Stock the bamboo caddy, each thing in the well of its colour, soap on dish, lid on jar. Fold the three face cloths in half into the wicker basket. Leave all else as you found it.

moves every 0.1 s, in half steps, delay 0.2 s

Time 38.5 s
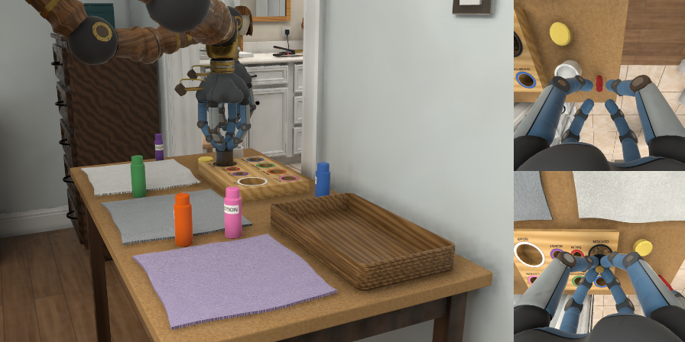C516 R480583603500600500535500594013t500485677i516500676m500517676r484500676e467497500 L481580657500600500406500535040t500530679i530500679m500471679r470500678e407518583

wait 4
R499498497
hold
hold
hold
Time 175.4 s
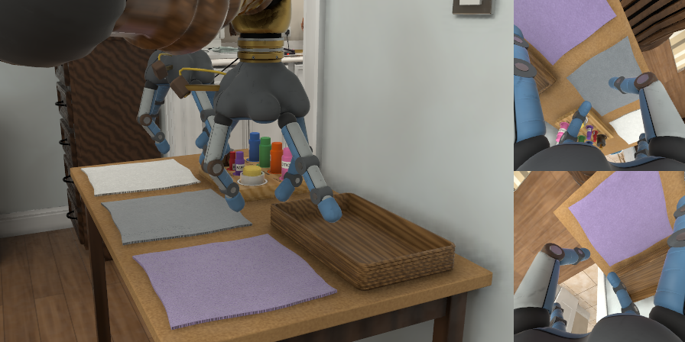C516 R502564437499600500582501557055t500463679i646500657m500537679r356500660e467497339 L467561510500600500418500443055t500537679i645500658m500463679r354500657e410496596

R495514497 L508510477
R495516497 L509510479
R495516497 L507510478
R495514497 L507508478
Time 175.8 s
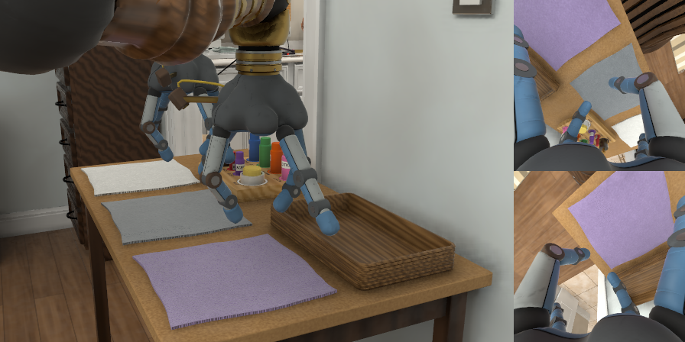C516 R501568436499600500582501557055t500463679i646500657m500537679r356500660e465498339 L469564505500600500418500443055t500537679i645500658m500463679r354500657e414497592

R496514499 L508510477
R496516499 L508510477
R497516498 L507510478
R497516498 L507510478
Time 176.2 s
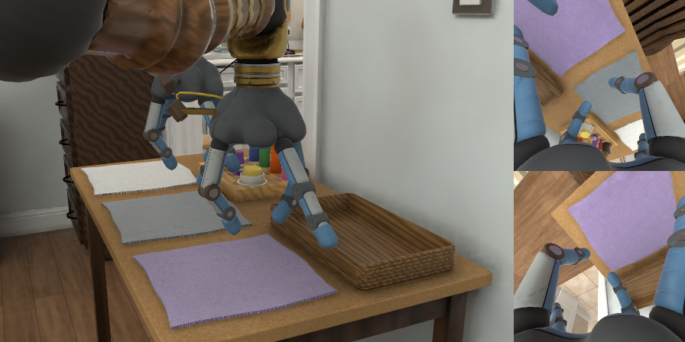C516 R501571436499600500582500557055t500463679i646500657m500537679r356500660e464499338 L472566500500600500418500443055t500537679i645500658m500463679r354500657e417499588

R496516499 L507510478e519500482
R496516499 L510510478
R497516498 L509510479
R497516498 L507512478
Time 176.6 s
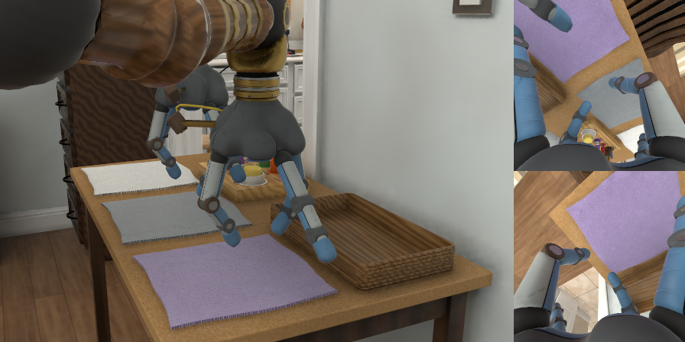C516 R501576435499600500582501557055t500463679i646500657m500537679r356500660e463500338 L474569495500600500418500443055t500537679i645500658m500463679r354500657e421500583

R496516499 L507514478
R494516501 L506514480
R497514501 L507516483
R497514501 L505518482
